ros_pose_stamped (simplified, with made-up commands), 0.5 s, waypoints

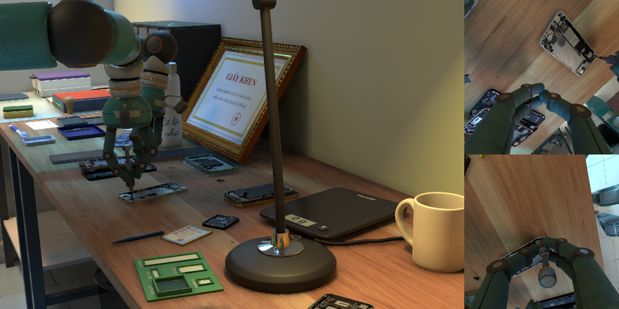R 515 -118 65, 0 0 -100, -95 30 0, 4, tips 0 -11 145, 12 10 146, -12 11 145. L 581 20 57, -28 -12 -95, -70 -65 29, 0, tips 0 4 144, 12 -4 146, -12 -4 146. Base. Camera 172 -1256 391, 43 87 -25, 90 -45 -2
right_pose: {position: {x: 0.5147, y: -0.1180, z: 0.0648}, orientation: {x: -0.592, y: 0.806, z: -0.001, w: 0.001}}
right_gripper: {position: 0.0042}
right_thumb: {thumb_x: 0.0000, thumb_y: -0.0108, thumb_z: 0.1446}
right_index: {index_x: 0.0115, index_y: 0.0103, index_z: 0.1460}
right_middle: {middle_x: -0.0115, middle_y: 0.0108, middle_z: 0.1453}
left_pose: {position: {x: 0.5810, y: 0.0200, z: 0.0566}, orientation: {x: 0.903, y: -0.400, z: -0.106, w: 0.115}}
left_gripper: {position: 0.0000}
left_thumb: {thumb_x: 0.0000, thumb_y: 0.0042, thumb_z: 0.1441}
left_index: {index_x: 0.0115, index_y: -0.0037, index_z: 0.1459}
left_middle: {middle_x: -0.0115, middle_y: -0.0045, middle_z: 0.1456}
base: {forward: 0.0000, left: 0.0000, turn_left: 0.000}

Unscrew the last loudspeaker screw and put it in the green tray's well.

right_pose: {position: {x: 0.5164, y: -0.1163, z: 0.0628}, orientation: {x: -0.905, y: 0.426, z: 0.000, w: -0.003}}
right_gripper: {position: 0.0000}
right_thumb: {thumb_x: 0.0000, thumb_y: 0.0089, thumb_z: 0.1339}
right_index: {index_x: 0.0115, index_y: -0.0065, index_z: 0.1383}
right_middle: {middle_x: -0.0115, middle_y: -0.0058, middle_z: 0.1378}
left_pose: {position: {x: 0.5813, y: 0.0201, z: 0.0564}, orientation: {x: 0.903, y: -0.399, z: -0.106, w: 0.115}}
left_thumb: {thumb_x: 0.0000, thumb_y: 0.0033, thumb_z: 0.1439}
left_index: {index_x: 0.0115, index_y: -0.0030, index_z: 0.1456}
left_middle: {middle_x: -0.0115, middle_y: -0.0041, middle_z: 0.1455}
base: {forward: 0.0002, left: 0.0000, turn_left: 0.000}
